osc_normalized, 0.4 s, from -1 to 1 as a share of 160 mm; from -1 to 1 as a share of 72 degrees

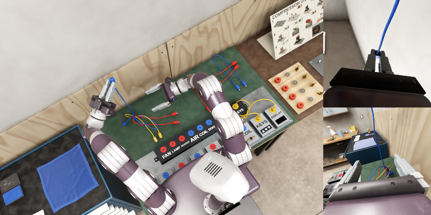R 516 -13 271, 18 96 -22, 98 -18 1, 94. L 539 116 558, 45 -79 42, 87 49 -1, 15. Base. Camera -95 110 1554, 39 -11 -91, -50 -86 -12

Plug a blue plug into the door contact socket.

[-0.002, -0.004, 0.000, 0.000, 0.000, 0.000, -1.00, -0.001, 0.001, 0.228, 0.000, 0.000, 0.000, 0.99, 0.000, 0.000, 0.000]
